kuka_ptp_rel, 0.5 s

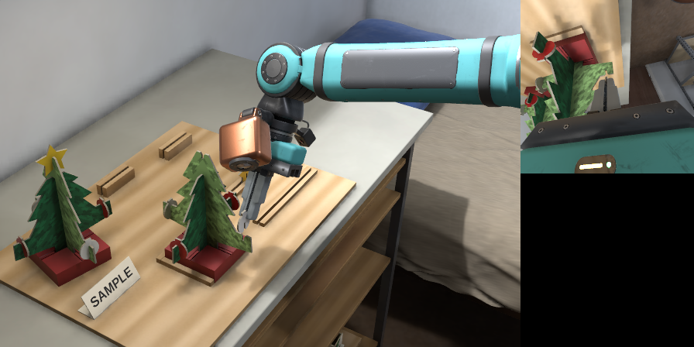R joints 7 -9 116 32 76 -100, 559 57 124, 4 52 -85, -100 10 1, 2. Camera 134 877 842, 36 -73 -57, -89 -45 1

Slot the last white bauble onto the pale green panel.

PTP_REL {A1 0.13, A2 0.14, A3 0.53, A4 0.08, A5 -0.50, A6 -0.48}
GRIP(0.3)
